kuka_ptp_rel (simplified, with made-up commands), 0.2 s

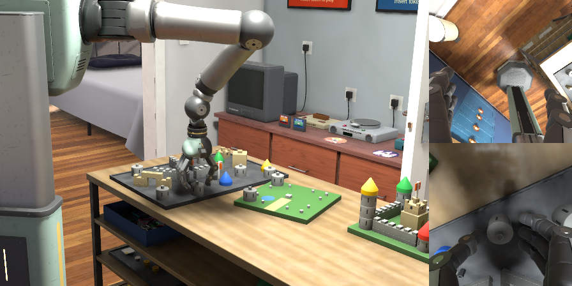R joints 83 91 -127 127 -52 -24 4, 256 -414 48, 0 0 -100, -41 91 0, 52, tips 0 -35 145, 23 34 146, 0 34 146, -23 34 147. L joints 143 38 -130 107 -76 36 -120, 500 253 424, 0 0 -100, 0 -100 0, 126, tips 0 76 145, 23 -74 147, 0 -74 147, -23 -74 147. Torso joints 857. Base. Camera -1348 -641 613, 96 10 -26, 11 -99 1

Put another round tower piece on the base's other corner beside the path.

R: PTP_REL {A1 -1.00, A2 -1.09, A3 -0.63, A4 -0.95, A5 1.88, A6 -0.29, A7 -0.38}
R: GRIP(37.6)
R: SET_thumb({thumb_x 0.0, thumb_y 7.2, thumb_z 0.0})
R: SET_index({index_x 0.0, index_y -7.1, index_z 0.0})
R: SET_middle({middle_x 0.0, middle_y -6.2, middle_z 0.0})
R: SET_ring({ring_x 0.0, ring_y -7.2, ring_z 0.0})
L: PTP_REL {A1 0.04, A2 0.04, A3 0.01, A4 0.08, A5 -0.01, A6 -0.01, A7 0.04}
